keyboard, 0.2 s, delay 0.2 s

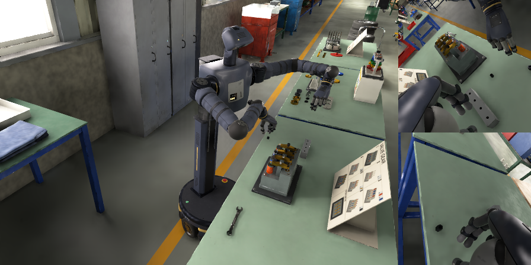R 430 884 1463, 0 100 0, 93 0 37, 24, tips 15 27 124, 23 66 126, 7 66 126, -10 40 66, -21 39 59. L 704 735 1504, 0 100 0, 63 0 78, 23, tips 15 -27 124, 24 -66 125, 6 -66 125, -9 -40 66, -21 -39 59. Base. Camera 1823, 1 53 85, 100 -3 0

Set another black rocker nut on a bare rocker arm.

R> d9 f16 w14 x1 L> x1
